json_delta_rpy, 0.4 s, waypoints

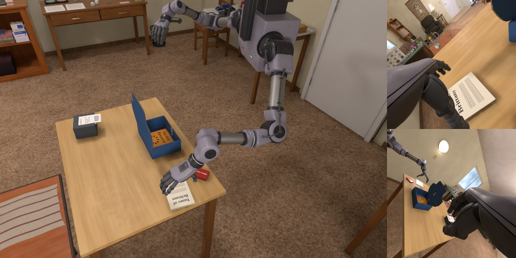R 492 -330 1107, 29 35 -89, 34 83 44, 30, tips 15 24 125, 22 69 126, 5 69 125, -13 70 121, -33 70 109. L 534 516 833, 4 0 -100, -100 -6 -4, 96, tips 15 22 118, 27 -116 118, 5 -117 119, -17 -117 115, -42 -112 96. Base. Camera 637 1200 1702, -17 -75 -64, -98 21 2

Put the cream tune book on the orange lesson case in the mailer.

{"right": {"position": {"x": -0.2, "y": -0.7, "z": 0.2}, "grip": 0.31, "thumb": {"thumb_x": 0.1, "thumb_y": 0.6, "thumb_z": 0.0}, "index": {"index_x": 0.4, "index_y": -0.7, "index_z": 0.0}, "middle": {"middle_x": 0.0, "middle_y": -0.2, "middle_z": 0.0}, "ring": {"ring_x": -0.3, "ring_y": -0.7, "ring_z": 0.0}, "little": {"little_x": 0.4, "little_y": -0.5, "little_z": 0.0}}, "left": {"position": {"x": 0.9, "y": 7.1, "z": -15.5}, "rotation": {"roll": -0.3, "pitch": 0.4, "yaw": 3.8}, "thumb": {"thumb_x": -0.1, "thumb_y": 0.4, "thumb_z": 0.0}, "index": {"index_x": 0.0, "index_y": 0.2, "index_z": -0.8}, "middle": {"middle_x": 0.0, "middle_y": -0.3, "middle_z": 0.0}, "ring": {"ring_x": -0.4, "ring_y": -0.4, "ring_z": -0.3}, "little": {"little_x": -0.2, "little_y": -0.7, "little_z": -0.4}}}
